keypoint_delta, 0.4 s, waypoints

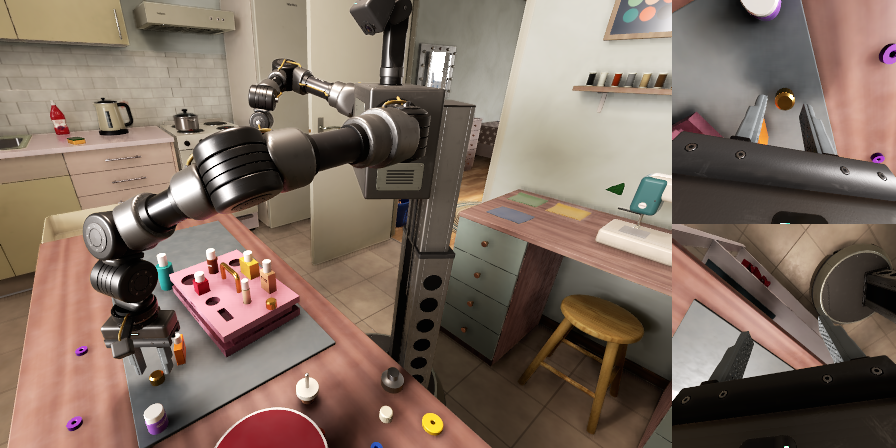R -259 371 1181, 0 100 0, 100 0 5, 80. L -345 523 447, 0 100 0, -100 0 -5, 41. Base. Camera 1413, 1 43 90, 100 -2 0

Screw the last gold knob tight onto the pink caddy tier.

R500500500 L500521500525501502473501499 B500500500
